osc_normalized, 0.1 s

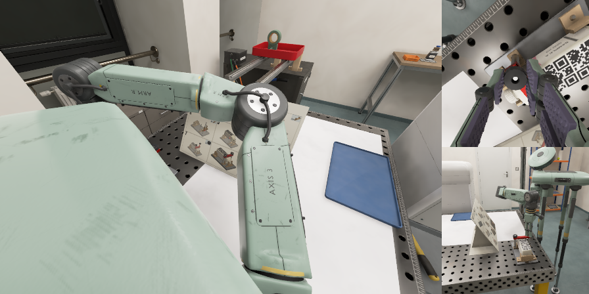R 196 512 128, -1 0 -100, 29 96 0, 28. Base. Head 52 41. Camera 207 66 492, 46 59 -66, 79 -62 0

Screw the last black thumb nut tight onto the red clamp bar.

[0.000, 0.000, 0.000, -0.004, -0.004, -0.332, 0.70, 0.000, 0.000, 0.000, 0.000, 0.000]
